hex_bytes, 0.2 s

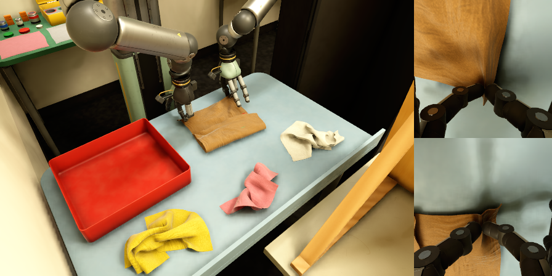R -96 681 801, -1 100 3, -60 -3 80, 0, tips 0 -11 145, 23 78 145, 0 6 147, -23 77 145. L 78 680 935, 7 99 -8, -61 11 79, 0, tips 0 11 145, 23 -84 143, 0 -6 146, -23 -80 144. Base. Camera 714, -1 70 71, 100 2 0

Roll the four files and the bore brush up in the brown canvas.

803830804800800800FFF8008008008008008008008008008008008008018247FD7F7805819FFF800800800800800800800800800800800800800800800
